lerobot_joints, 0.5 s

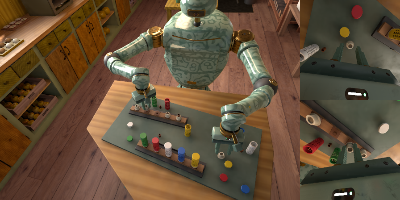R joints 99 41 -75 103 135 -128 -118, 522 -190 74, -1 0 -100, 72 -69 0, 20. L joints 92 24 -62 66 105 -123 -96, 677 203 57, 17 2 -98, 11 -99 0, 37. Torso joints 210. Base. Camera 1092 89 808, -62 -27 -74, -29 95 -11
{"right_j1.pos": 99.4, "right_j2.pos": 40.6, "right_j3.pos": -75.4, "right_j4.pos": 102.9, "right_j5.pos": 135.0, "right_j6.pos": -128.2, "right_j7.pos": -118.4, "right_grip.pos": 18, "left_j1.pos": 92.5, "left_j2.pos": 23.7, "left_j3.pos": -61.7, "left_j4.pos": 66.1, "left_j5.pos": 105.5, "left_j6.pos": -122.8, "left_j7.pos": -96.0, "left_grip.pos": 34, "t1.pos": 210.0, "forward.pos": 0.0, "left.pos": 0.0, "turn_left.pos": 0.0}

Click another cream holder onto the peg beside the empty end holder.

{"right_j1.pos": 96.9, "right_j2.pos": 40.7, "right_j3.pos": -74.9, "right_j4.pos": 103.2, "right_j5.pos": 132.2, "right_j6.pos": -127.0, "right_j7.pos": -119.4, "right_grip.pos": 14, "left_j1.pos": 90.2, "left_j2.pos": 23.5, "left_j3.pos": -61.7, "left_j4.pos": 66.1, "left_j5.pos": 102.4, "left_j6.pos": -120.0, "left_j7.pos": -97.6, "left_grip.pos": 34, "t1.pos": 210.0, "forward.pos": 0.0, "left.pos": -0.1, "turn_left.pos": 0.0}
